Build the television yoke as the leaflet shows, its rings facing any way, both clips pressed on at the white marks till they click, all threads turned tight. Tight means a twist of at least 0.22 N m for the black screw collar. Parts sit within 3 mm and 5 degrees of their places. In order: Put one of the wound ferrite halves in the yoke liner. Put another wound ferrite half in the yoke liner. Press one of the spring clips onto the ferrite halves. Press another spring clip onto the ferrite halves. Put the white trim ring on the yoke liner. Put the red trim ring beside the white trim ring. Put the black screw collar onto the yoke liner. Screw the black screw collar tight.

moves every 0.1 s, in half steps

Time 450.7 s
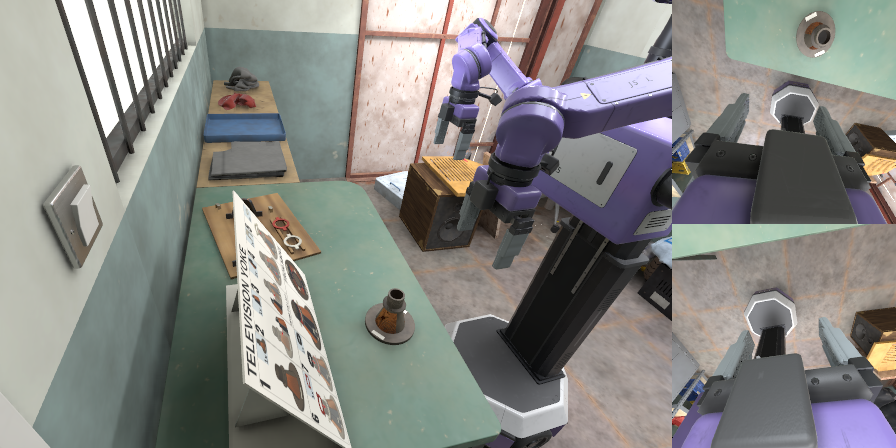C536 R584596473500600500473500596094e613537551 L569594366500600500473500596094e650518368

hold
B500500495
B500500484
B500500467
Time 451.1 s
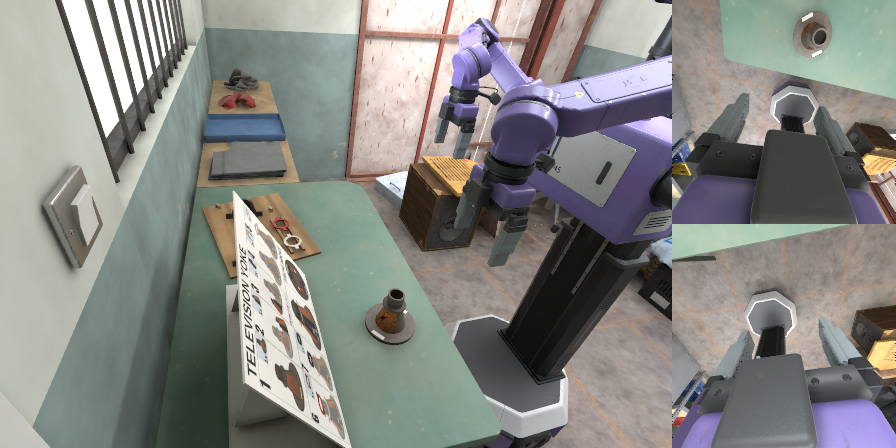C536 R584596475500600500475500597094e615537552 L567595369500600500475500597094e649518368

R500500504 L500500504 B500500450
L497498506 B500500437
R501500506 B500500428
L500498504 B500500425
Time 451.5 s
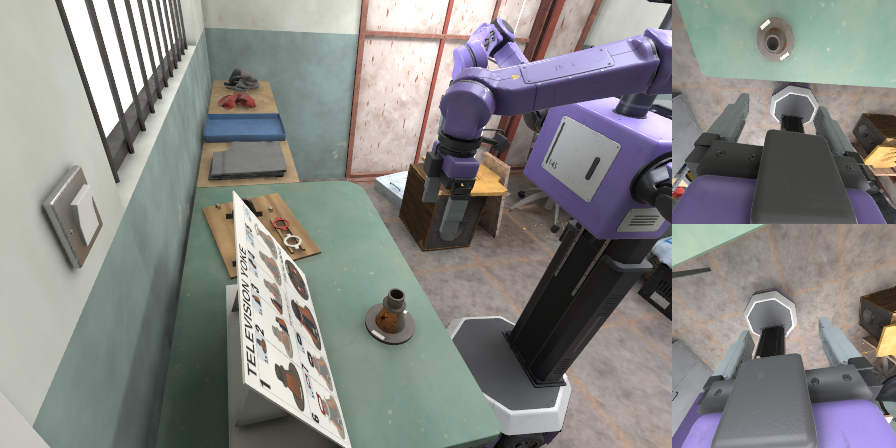C536 R590597494500600500493500600094e632537563 L554594392500600500493500600094e636518376

B500500425
B500500430
B500500439
B500500452
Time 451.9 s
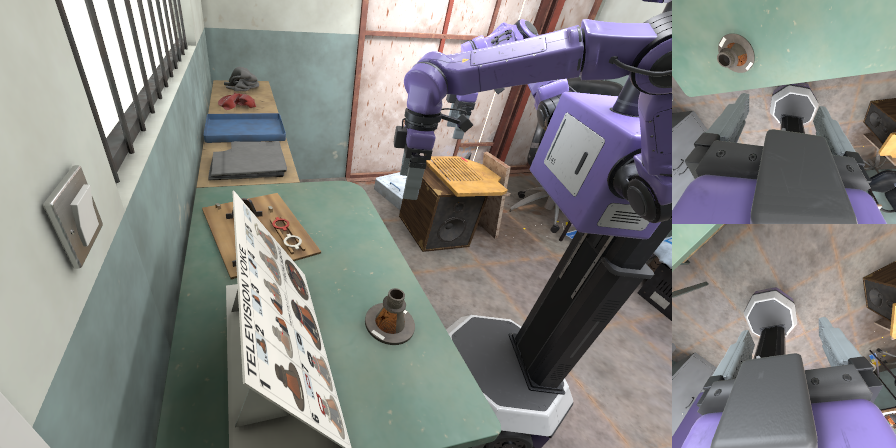C536 R600596511500600500512500599094e655537572 L545594419500600500512500599094e622518388

B500500468
R498500496 L500500496 B500500485
L501502494 B504500502
B511500517
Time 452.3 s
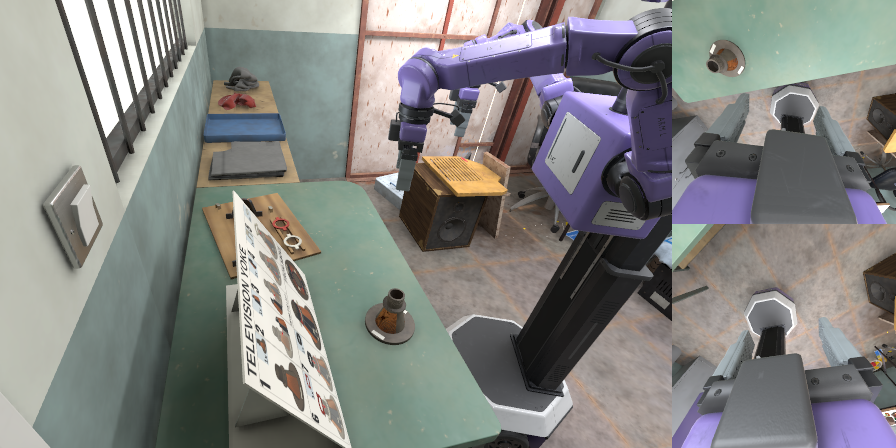C536 R601596514499600500515500599094e661537573 L544594423500600500515500599094e618518391

R496500498 L496502496 B520501530
R492502497 L492504495 B529501543
B537502553
B544502562
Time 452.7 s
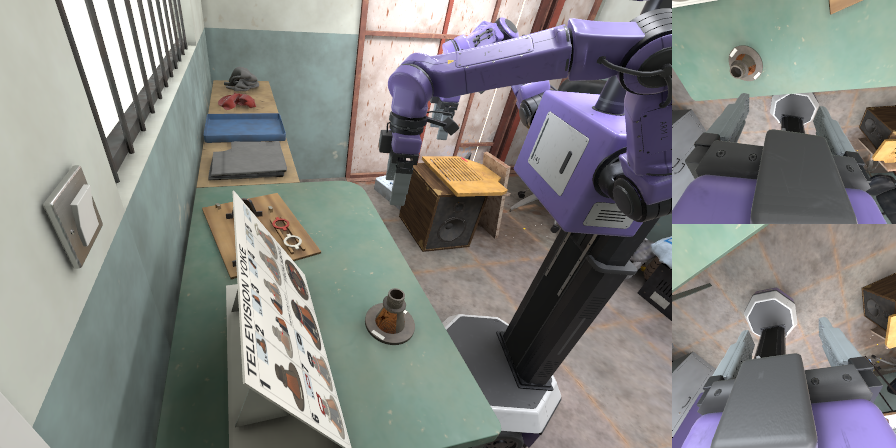C536 R581596504500600500503500600094e638537571 L536594406500600500502500600094e615518385

R496500496 L498502496 B549503571
L500500496 B554504577
B557504582
R498500496 B558504583
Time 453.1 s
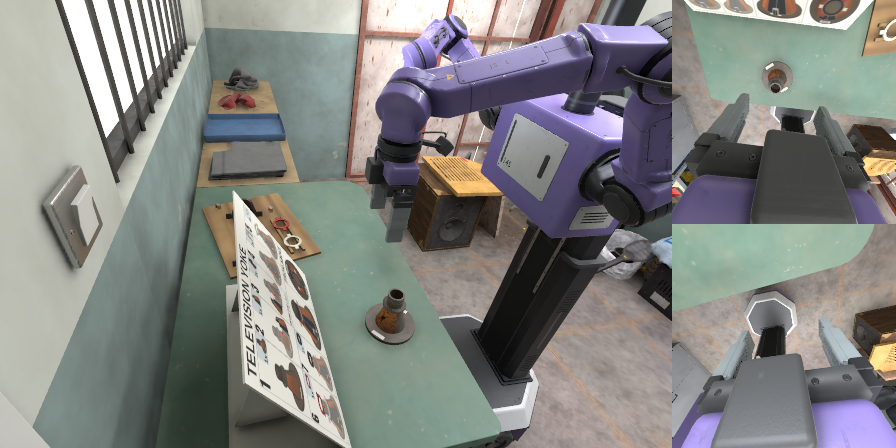C536 R551596480500600500481500598094e593536558 L528594376500600500481500598094e609518372

B558505583
B556505582
B553504575
B548503567
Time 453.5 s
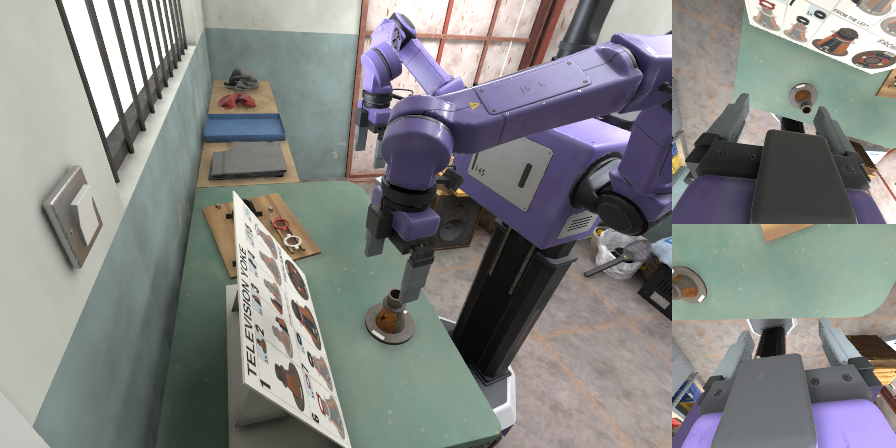C536 R525597450500600500460500591094e548536535 L526595342500600500459500591094e607518357

B543503559
B536502551
B528501539
R504498504 B518501525
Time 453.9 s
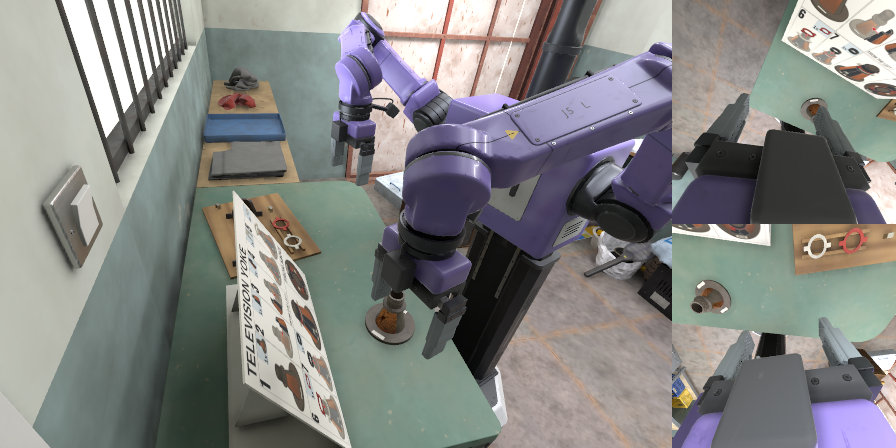C536 R513597429500600500448500585094e522536514 L529595323500600500448500585094e607518348

L503496506 B509501514
L501496508
hold
hold
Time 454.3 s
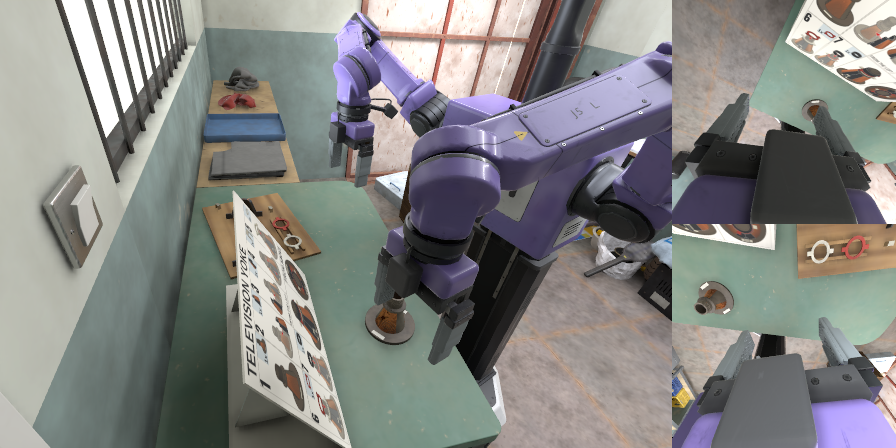C536 R513596428500600500447500585094e519536511 L529594322500600500446500584094e607518346

hold
hold
R500500500
hold
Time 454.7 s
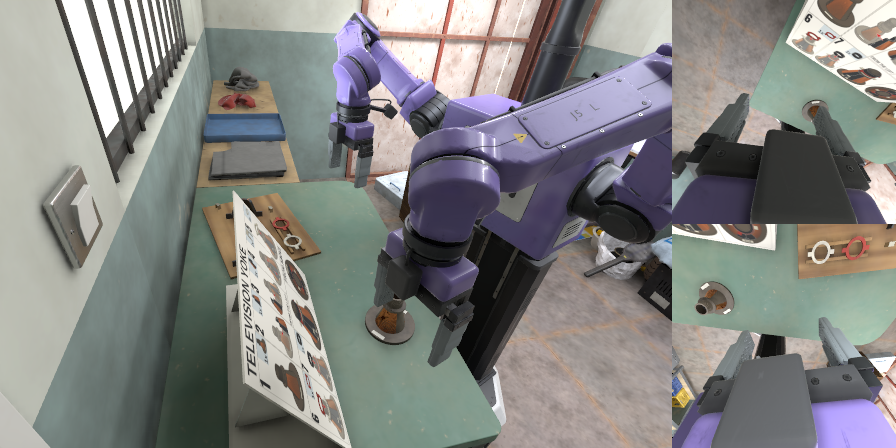C536 R513596427500600500446500584094e519536511 L529595321500600500446500584094e607518346

hold
hold
hold
R489510505500500500462 L507500487 B500500500
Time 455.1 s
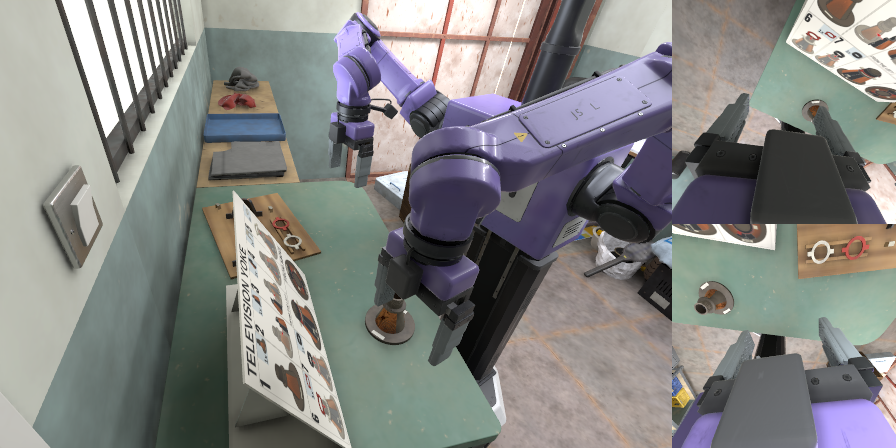C536 R513596428500600500446500584094e519536511 L529595321500600500446500584094e607518346

R477524512500502500500 L517500474
R456546522 L533500449
R433566529500504500500 L547500428
R412588533500504500500 L557500413
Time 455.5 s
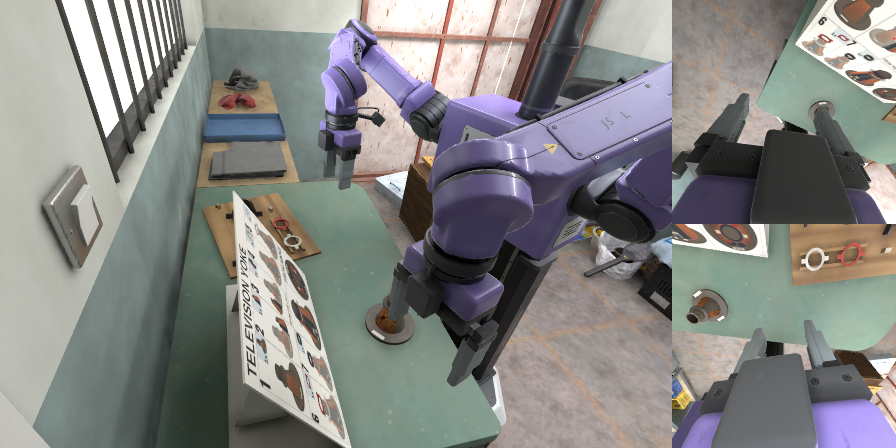C536 R506604431500600500447500585056e517540513 L535594314500600500446500584094e610518344

R396604532500506500500e470564515 L557500411
R389616525500506500500e468562503 L548500426
R384622515500508502500e463556484 L535500447
R386624499e460544460 L519500470
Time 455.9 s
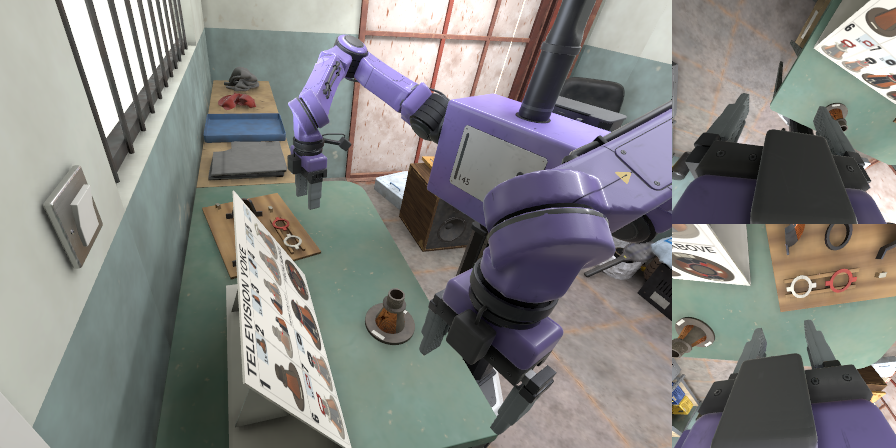C536 R489622435501600500451501587056e512550514 L542595302500600500446500584094e615519339

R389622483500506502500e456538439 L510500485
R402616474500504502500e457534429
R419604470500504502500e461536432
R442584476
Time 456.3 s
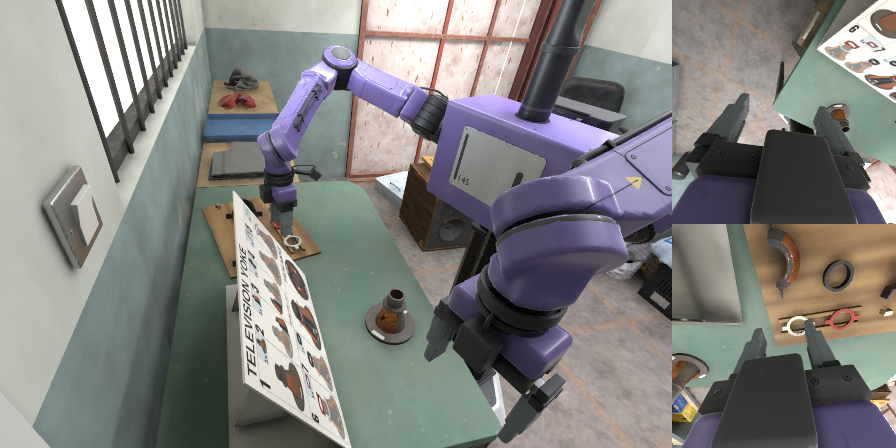C536 R473640431501600501453500588056e506555504 L543595301500600500446500584094e616520338

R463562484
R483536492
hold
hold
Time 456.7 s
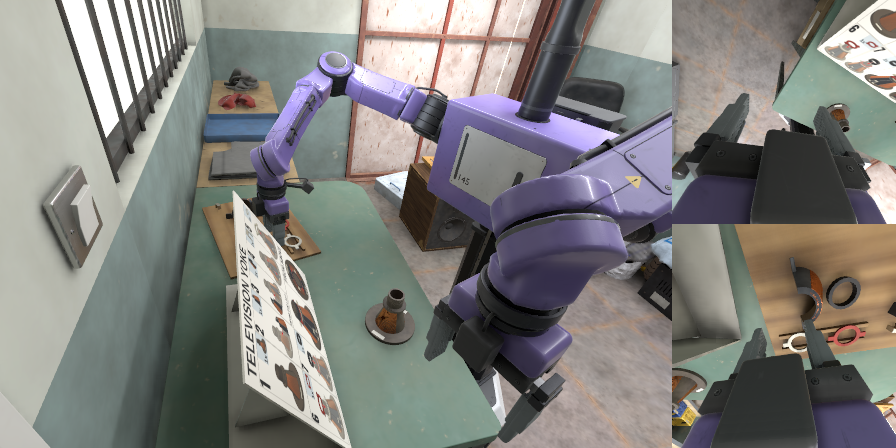C536 R470646430500600500453500588056e503559500 L543595301500600500446500584094e615519338

hold
R500500498
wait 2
R501498514500504500500
R503496532500506500500
R504492565500510500500
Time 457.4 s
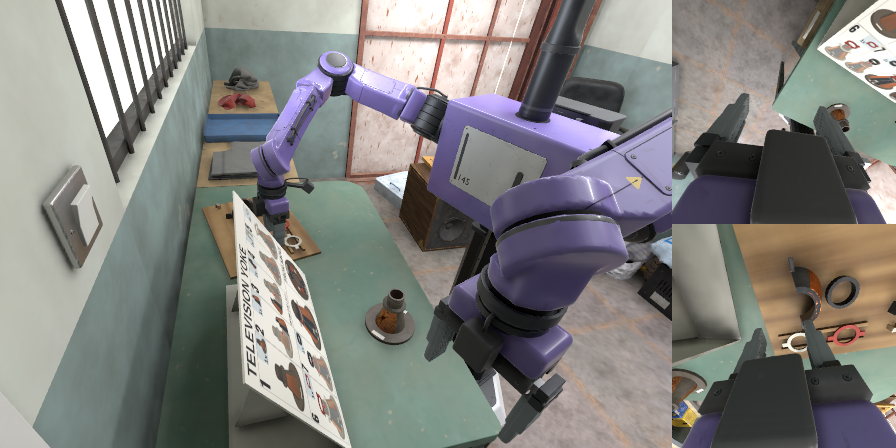C536 R470646431500600500454500589056e504559501 L543595301500600500446500584094e615519338

R501488593500514500500
R496484622500518500500e545524611
R486484641500522500500e556538620
R467486649500524500500e559548612
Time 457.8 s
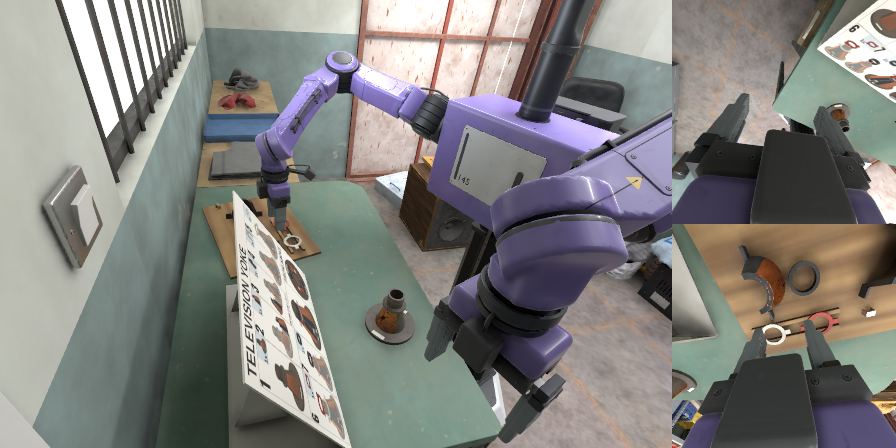C536 R469643448500600500462500593056e510561517 L543595301500600500446500584094e615519338

R447492645500524498500e552548588
R433500628502522498500
R431510606502518498500
R444518575502512500500
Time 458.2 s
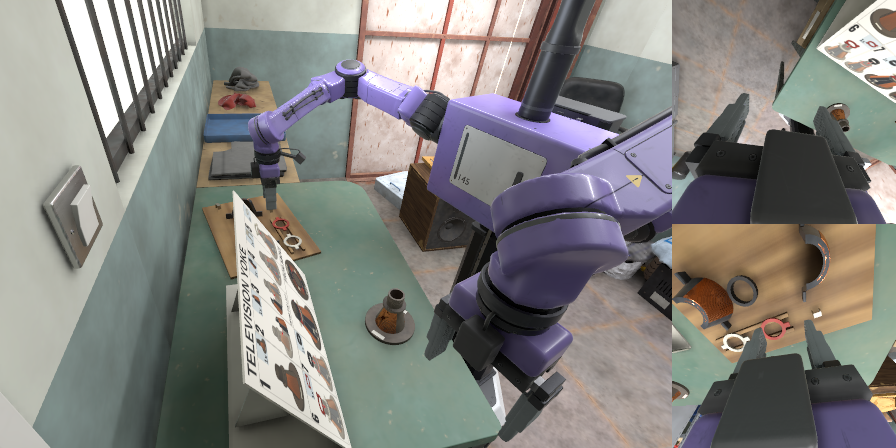C536 R461643469500600499474501597056e517568528 L543594301500600500446500584094e615519338

R463524549502508500500
R479518526
hold
hold
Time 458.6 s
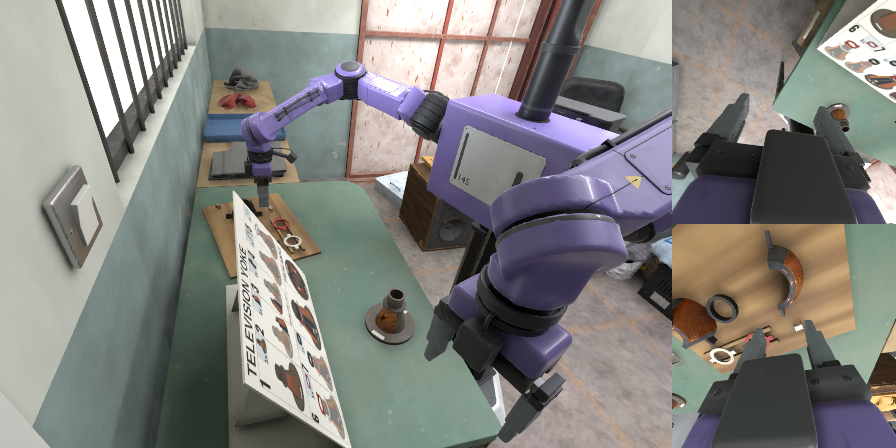C536 R456646475500600500477500597056e517568528 L543595301500600500446500584094e615519338

hold
R500500500
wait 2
R500512500500500500460
R502524500500500500460
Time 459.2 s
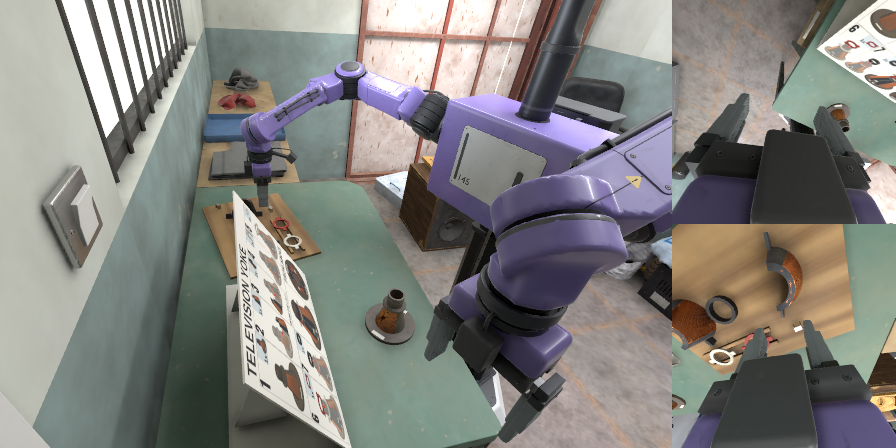C536 R456646475500600500477500597038e516568528 L543595301500600500446500584094e615519338

R502540500500500500477
R500548498
R500546498
R500542500
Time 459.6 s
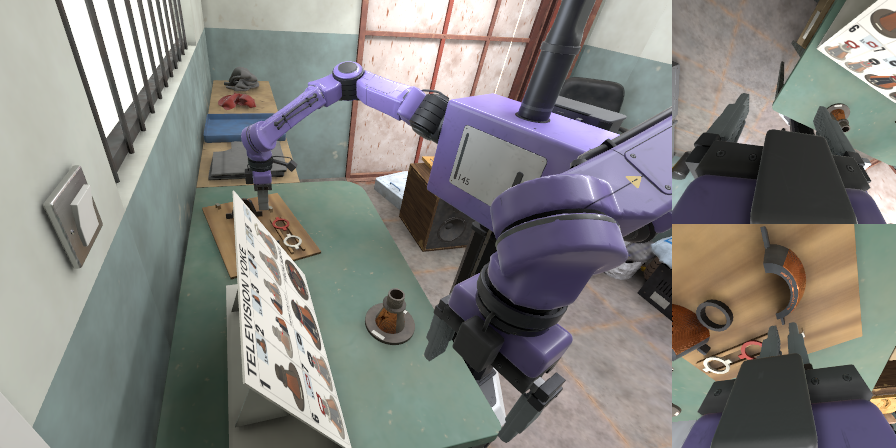C536 R456653475500600500477500597015e515569527 L543595301500600500446500584094e615519338

R500536500
R500530500
R500520500
hold
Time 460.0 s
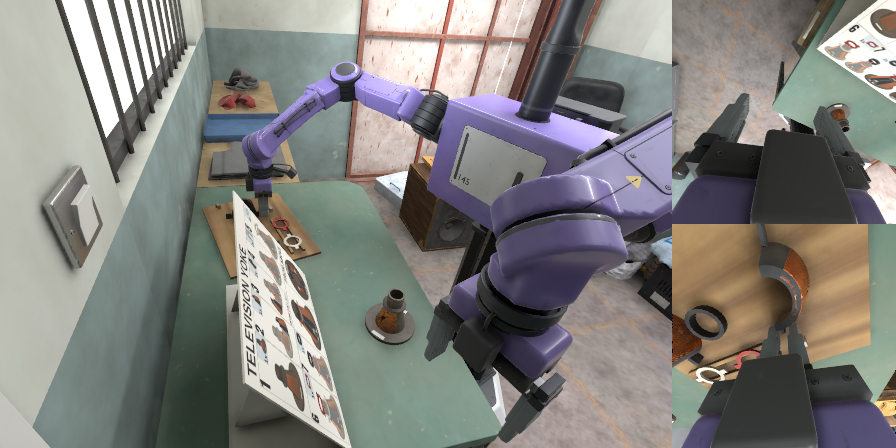C536 R456658475500600500477500597015e514569525 L543595301500600500446500584094e615519338

hold
hold
R500500500500500500485
hold
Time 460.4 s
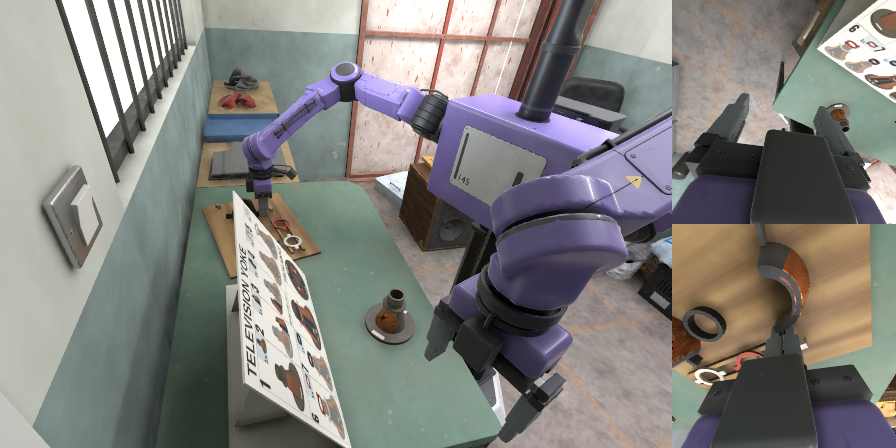C536 R456659475500600500477500597004e514569525 L543595301500600500446500584094e615519338

hold
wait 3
R502486500
R506472497500498500500
R532460485500494500500
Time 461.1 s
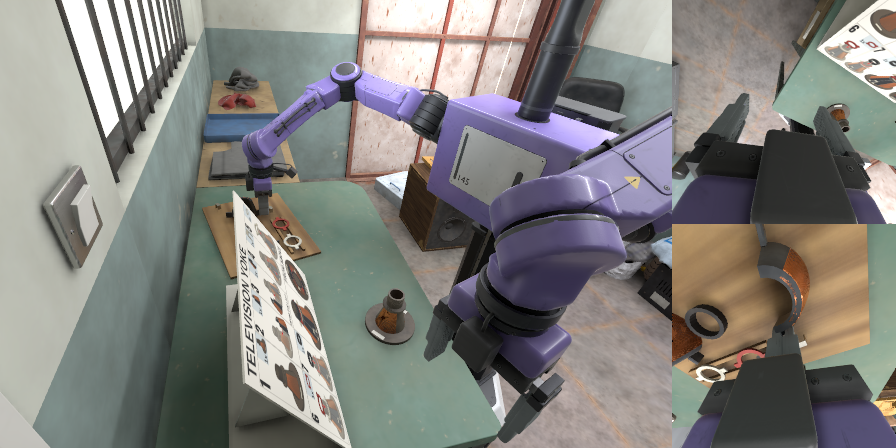C536 R456657475501600500477500597004e514569526 L542595301500600500446500584094e615519338

R563460470500490502500
R601468456500484502500
R626478444500480500500
R643486438500476500500
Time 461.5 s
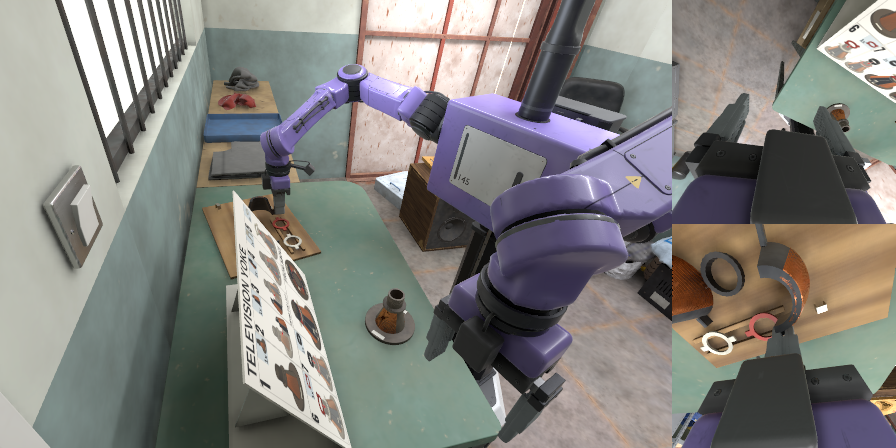C536 R471652468500600500469500595004e519571531 L543595301500600500446500584094e615519338

R647490434500476500500
R648494428500474500500e507514511
R646494424500474500500
R643496416500474498500
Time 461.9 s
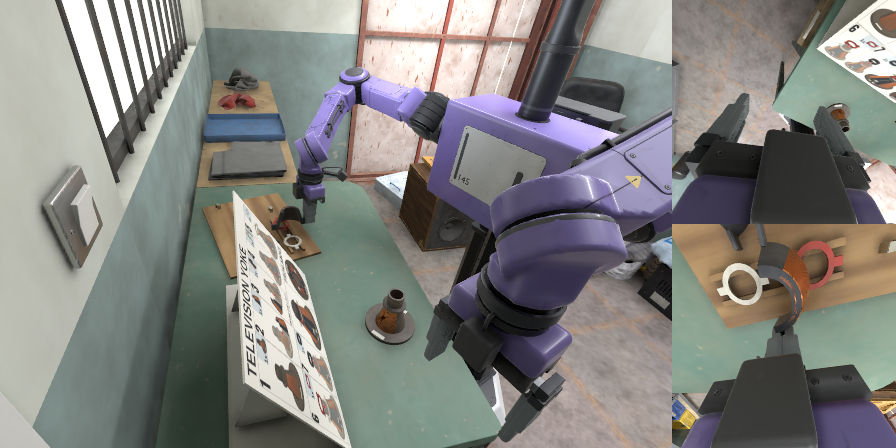C536 R494651457499600500456499590004e521573534 L543595301500600500446500584094e615519338

R636496407500474498500
R629496396500474498500
R622496388498474500500e426424372
R614496381498474500500e429432346
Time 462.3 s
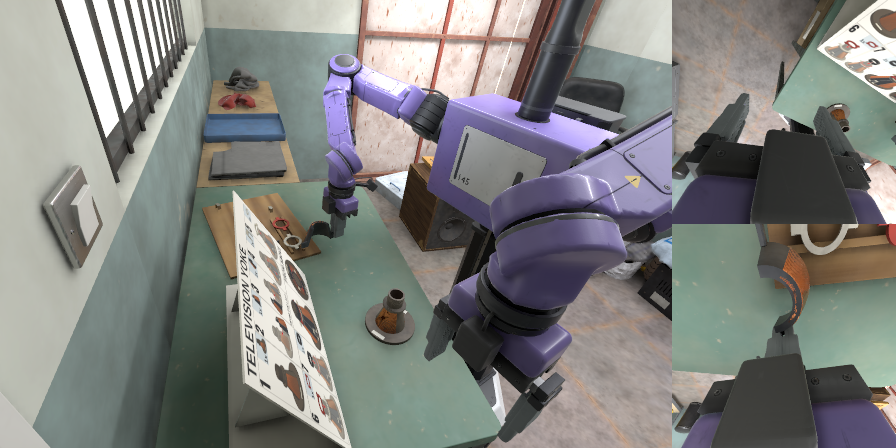C536 R514650441499600501444499583004e511563520 L543595301500600500446500584094e615519338

R607496372498474498500e439444329
R598496365498474498500e452456316
R590496360498476498500e471470312
R587496358498476500500e486484318
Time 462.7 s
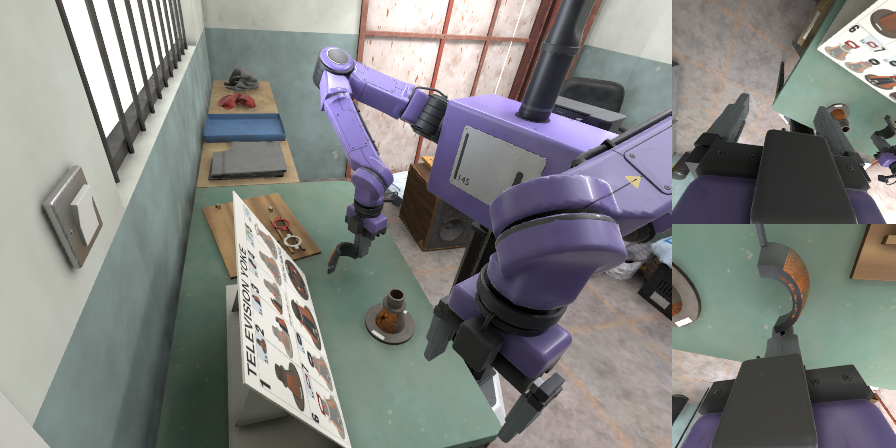C536 R528650420500600501433499574004e503555492 L543595301500600500446500584094e615519338

R583498358496476500500
R577504369496478500500
R567512388496482498500e519512369
R548520420498488498500e515522407
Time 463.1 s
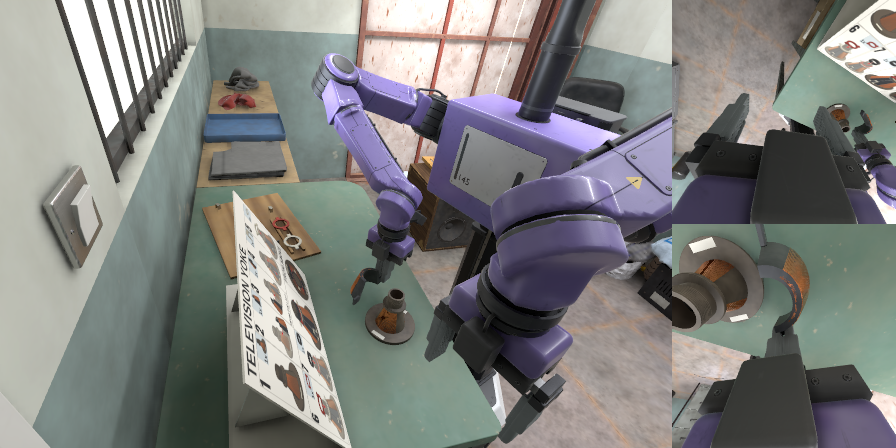C536 R540651400500600501425499566004e504554466 L543595301500600500446500584094e615519338

R529524451498492500500
R515520475
hold
hold
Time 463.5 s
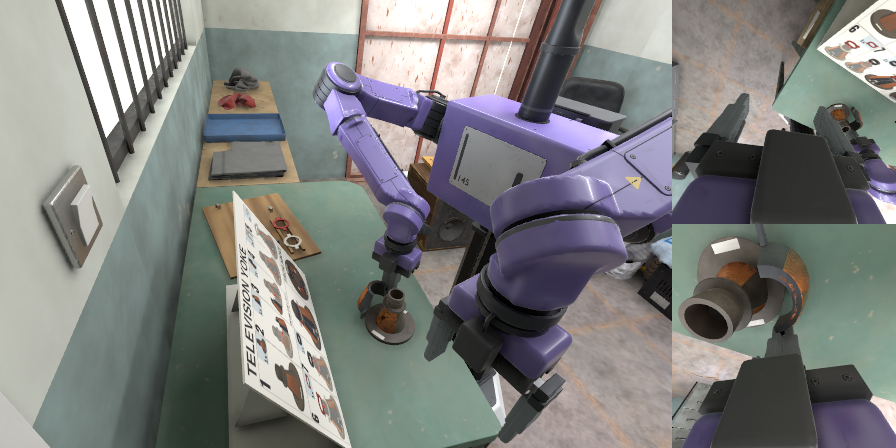C536 R542654396500600500423500564004e505557458 L543595301500600500446500584094e615520338

hold
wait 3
R507508495
R511516489
R518524484
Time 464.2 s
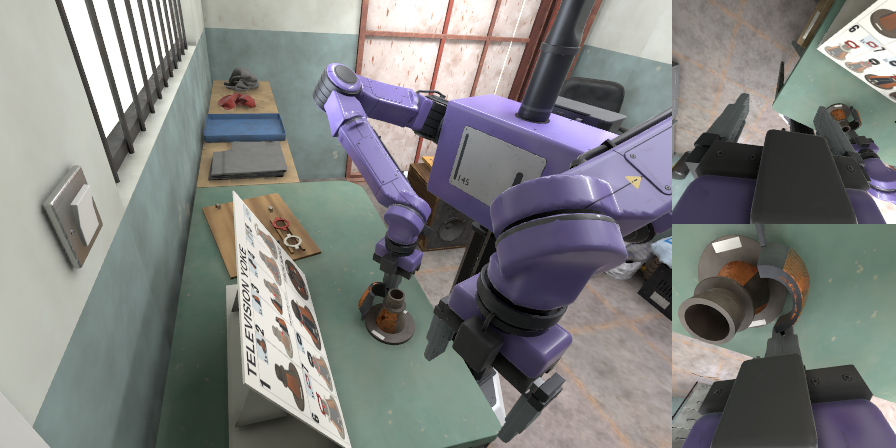C536 R543655395500600500423500564004e505558457 L543595301500600500446500584094e615520338

R520524482
R522518480
R524510480
R524502480e509510475
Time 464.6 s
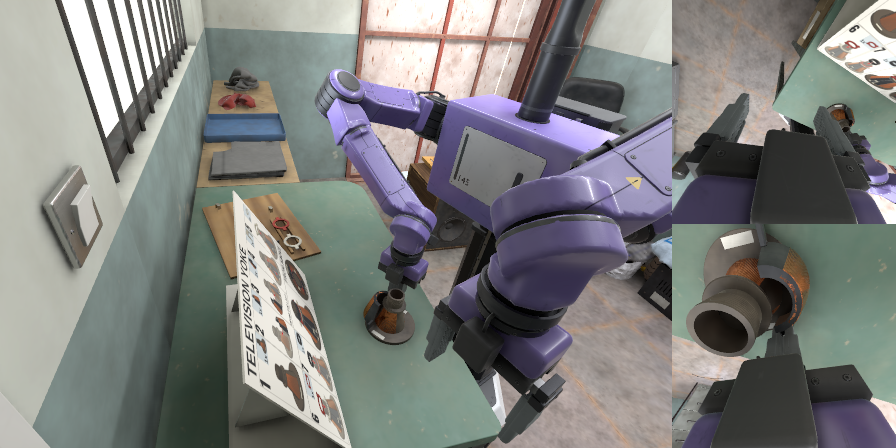C536 R546658392500600501423500564004e507559451 L543595301500600500446500584094e615520338

R524498480e506508480
R520500484e506508482
R515502487e508504483
R509502491e505502488
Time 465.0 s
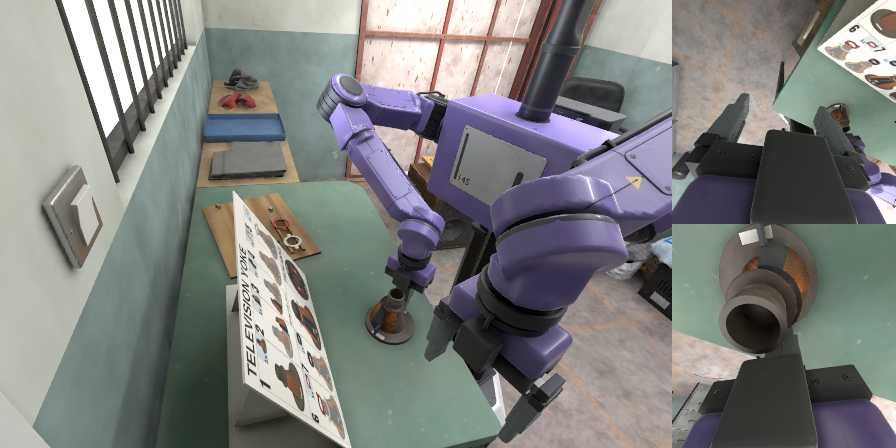C536 R549659389500600500423500564004e508561448 L543595301500600500446500584094e615519338

Re503500494
R502500498
hold
hold
R500502500500500500526
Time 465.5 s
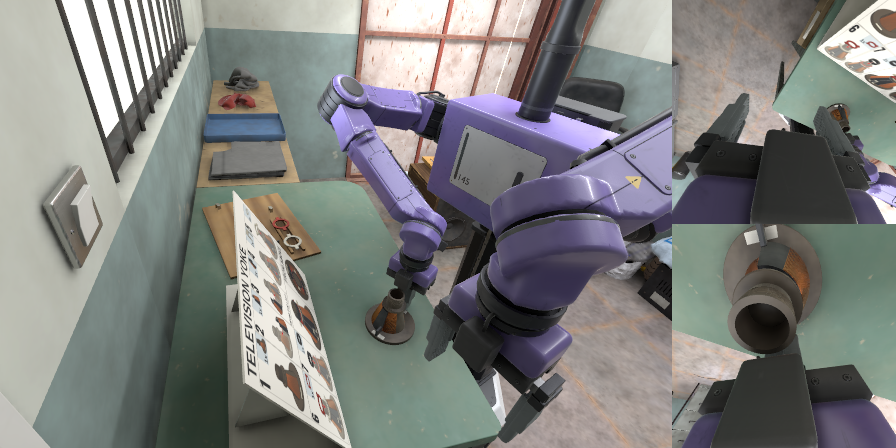C536 R550659389500600500423500564004e508561447 L543595301500600500446500584094e615519338

hold
hold
hold
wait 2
R500484502500500500526
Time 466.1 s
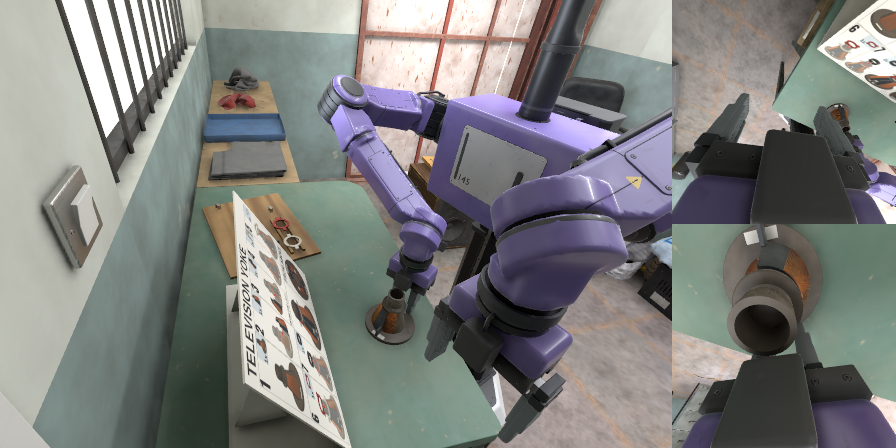C536 R550659389500600500423500564030e508561447 L543595301500600500446500584094e615519338

R498466504500496500500
R484442515500484500500
R465428531500468500500e479468568
R438434556500442500500e466482603
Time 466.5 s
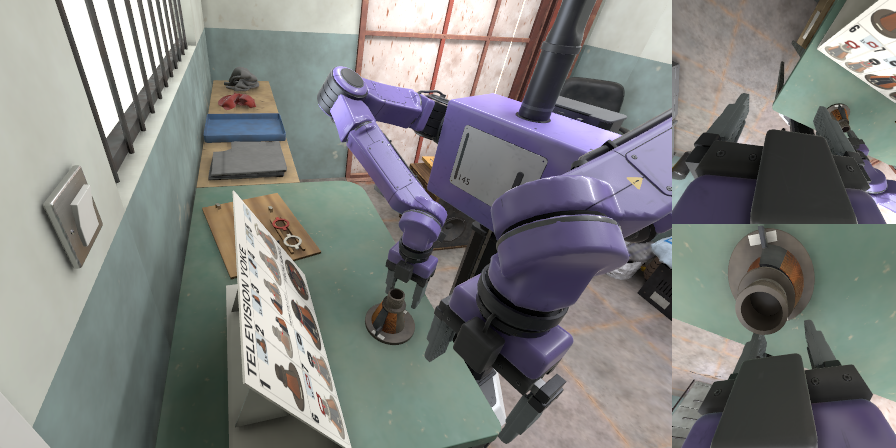C536 R548652390500600500419500559056e507557452 L543595301500600500446500584094e615519338

R414452580500420500500e456504636
R396472594500404500500e459524653
R390486600502398500500e468534658
R389492601502396500500e482540657
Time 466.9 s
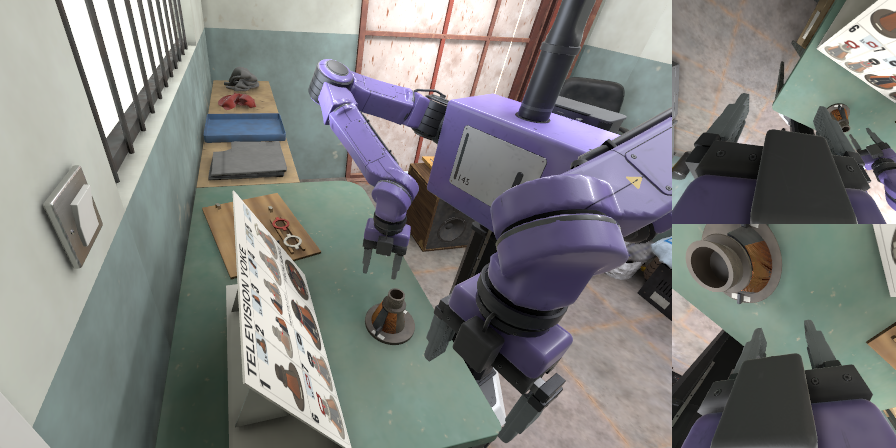C536 R534645403500600499401500517056e501559474 L543595301500600500446500584094e615519338

R389494601502396500500e497542654
R389494601502396500500e511540650
R389496601502396502500e522542639
R387496601502396502500e533538632
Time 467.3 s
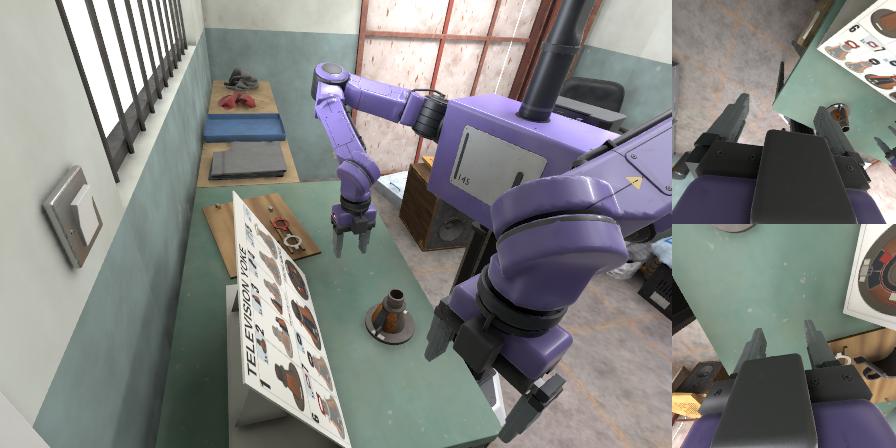C536 R516644419501600499408500461056e501565498 L543595301500600500446500584094e615519338

R386494599502396502500e538538618
R382496591502396502500
R379494580502396500500
R375496564502396500500
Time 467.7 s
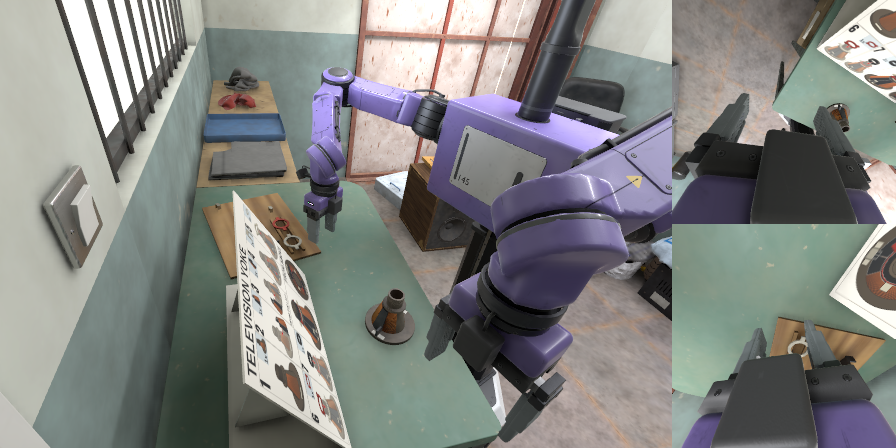C536 R498643433500600499444500417056e507571515 L543594301500600500446500584094e615519338

R367494545502396500500
R358496516500398502500
R351494487500400502500e473506449
R347494459500404502500e458508413
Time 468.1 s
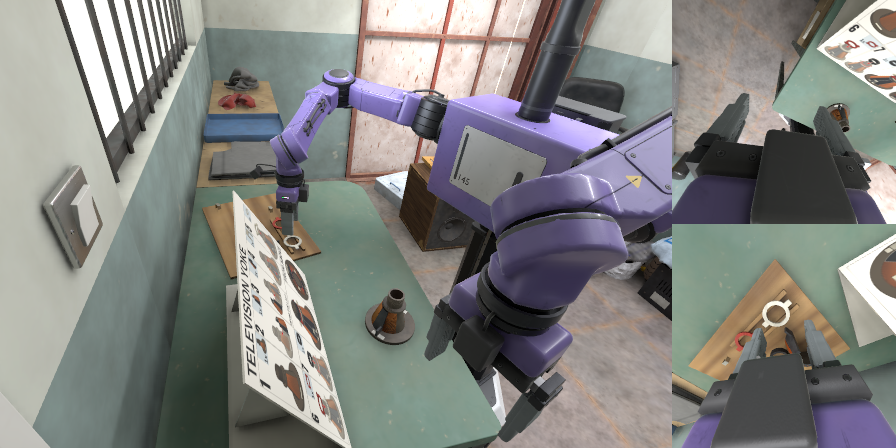C536 R477642438501600500496500400056e507572515 L543594301500600500446500584094e615519338

R351498439500410502500e455510391
R364504432500420502500e461516388
R384512436500432502500
R418522454500452502500
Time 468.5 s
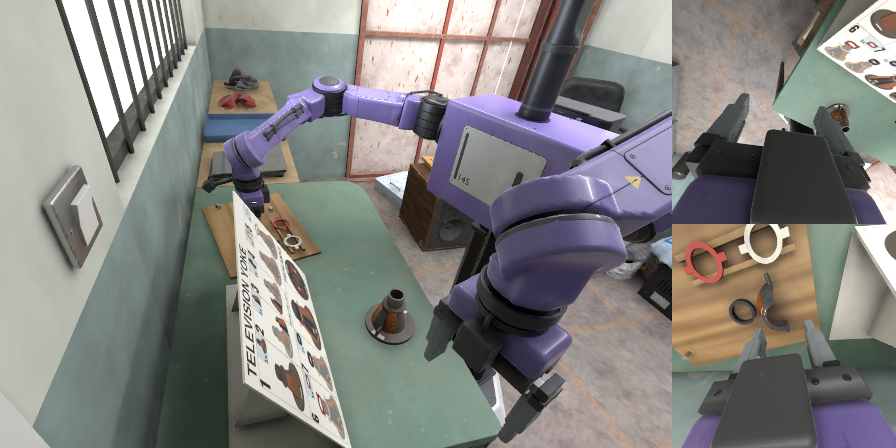C536 R457642430501600500537500407056e500574498 L543595301500600500446500584094e615519338

R451528471500472502500
R477524488
hold
R496506500498498502500
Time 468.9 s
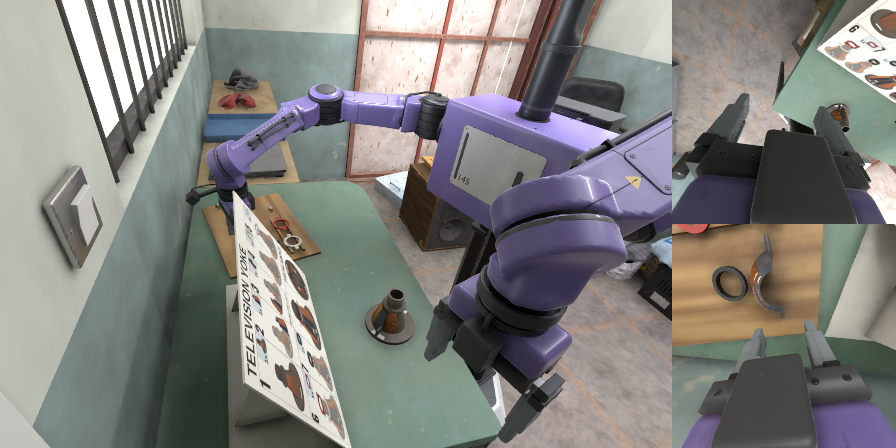C536 R448646426501600501552500415056e499576490 L543595301500600500446500584094e615519338

R500502498
hold
hold
R500500500
hold
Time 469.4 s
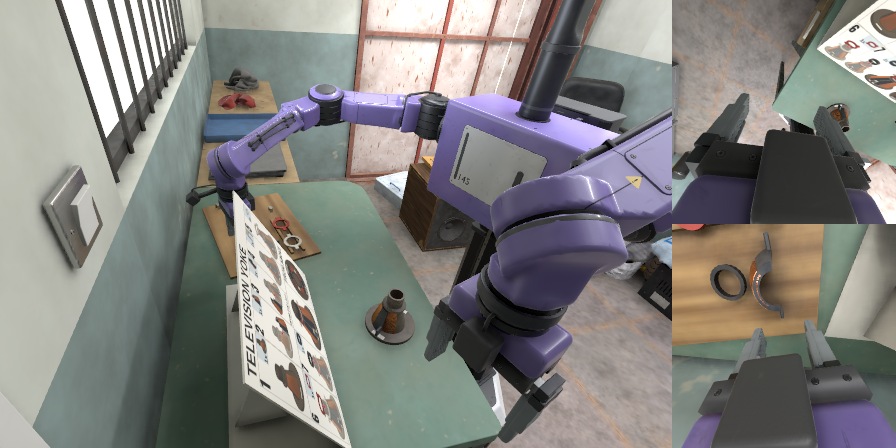C536 R448646425500600500553500415056e499576491 L543595301500600500446500584094e615519338

hold
R500512500500500500470
R500524500
R500540502
R498546502500502500500
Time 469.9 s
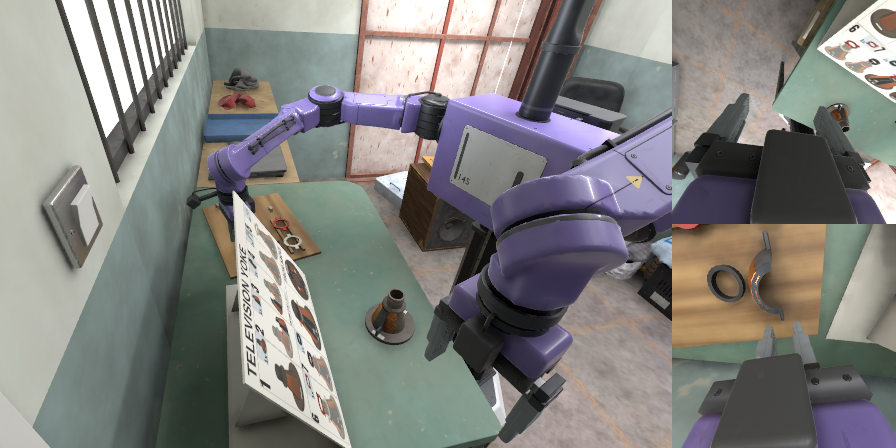C536 R448649425500600500553500415026e499578490 L543595301500600500446500584094e615519338

R498546500
R500542500
R500536500
R500528500
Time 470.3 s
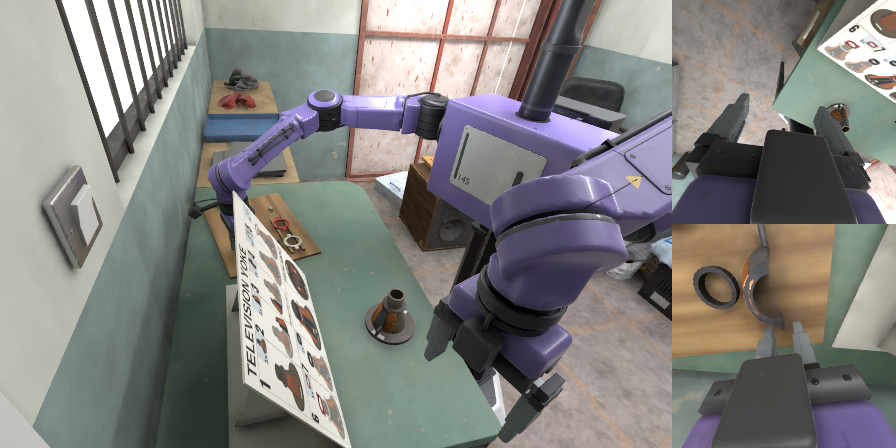C536 R448656425501600500552499415026e499580489 L543595301500600500446500584094e615519338

R500520500
hold
hold
hold
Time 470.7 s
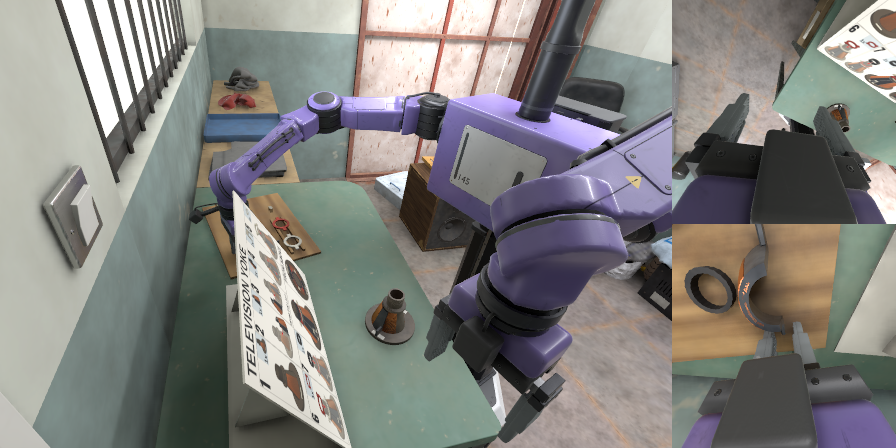C536 R448659425500600500552500415026e499581488 L543595301500600500446500584094e615519338

hold
R500500500500500500474
hold
hold
hold
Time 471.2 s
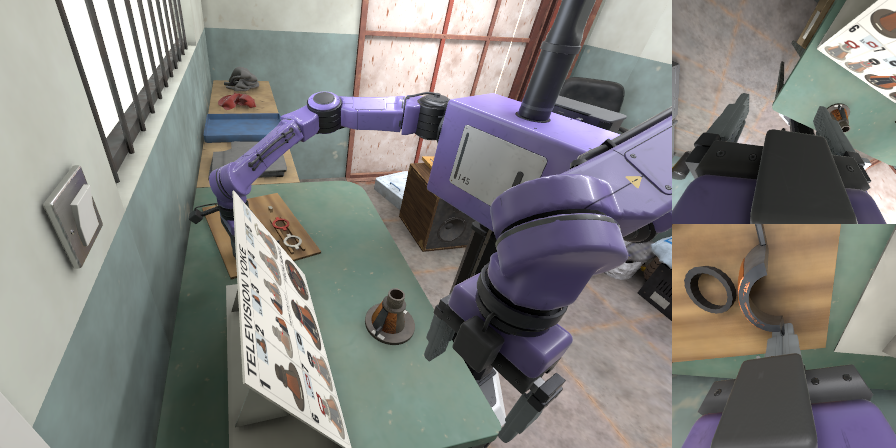C536 R448659425500600500552500415004e499581488 L543595301500600500446500584094e615519338

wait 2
R500482500e500500504
R504464502
R513430507500508500500
R533406513500516500500
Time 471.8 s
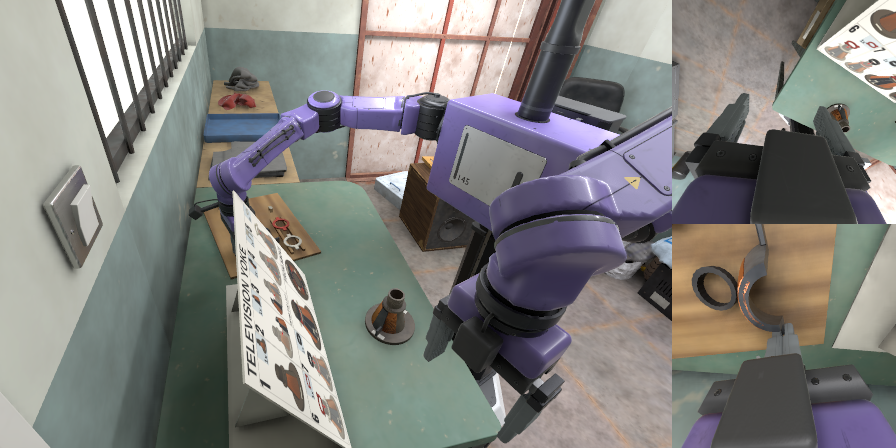C536 R448655426500600499552500414004e499580490 L542595301500600500446500584094e615519338

R569402529502536500500
R606414545502554500500e526456599
R637442558502570498500
R655464562500580498500
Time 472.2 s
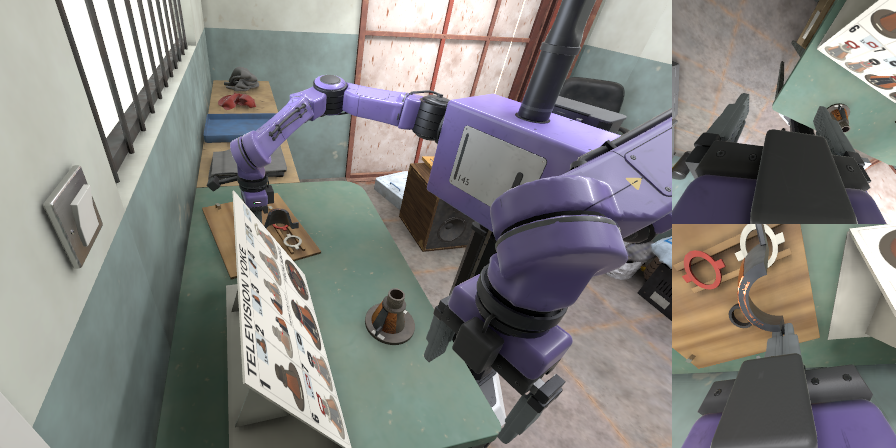C536 R461641431498600499529500404004e502572504 L543595301500600500446500584094e615520338

R664480547500590496500
R668484525500598496500
R665486494502604496500e517488532
R658486468502606496500
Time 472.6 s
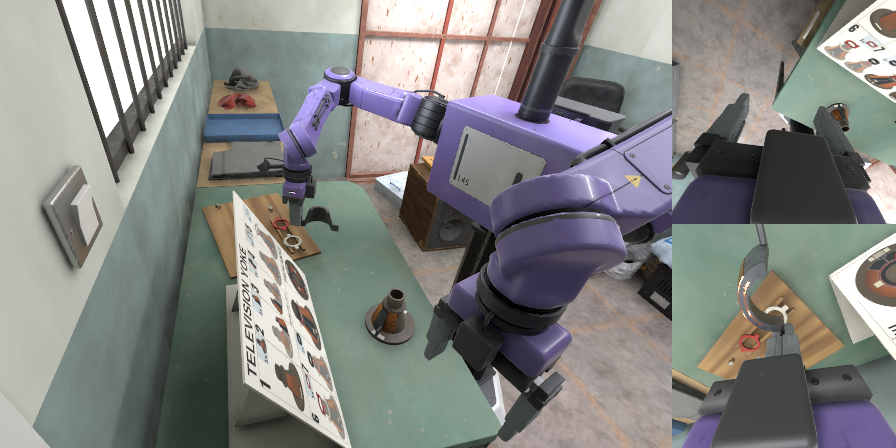C536 R487638436498600499479499402004e508570517 L543594301500600500446500584094e615520338

R649486440500606496500
R641486420500606496500
R636486405500606496500
R633486395500608498500e467440366
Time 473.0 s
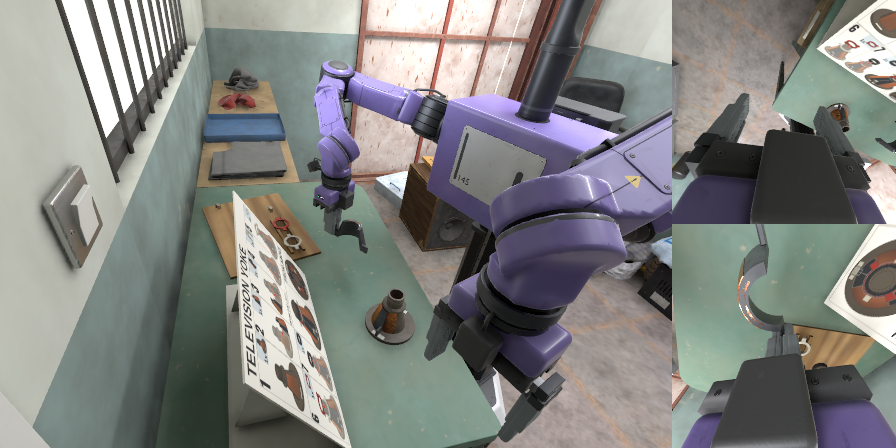C536 R509635425499600500429499430004e504564507 L543595301500600500446500584094e615519338

R632486391500608498500
R630486388498608498500
R630486388498608498500e512428336
R628486388498608498500e533428334
